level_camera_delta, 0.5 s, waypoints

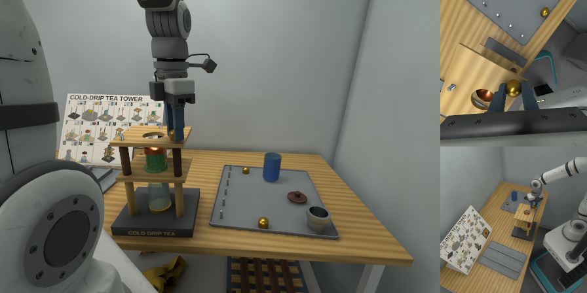R -98 157 479, 0 100 0, 57 0 -82, 27. Base. Camera 414, 1 37 93, 100 -2 0

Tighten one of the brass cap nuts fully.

R500500500500627500473 B500500500
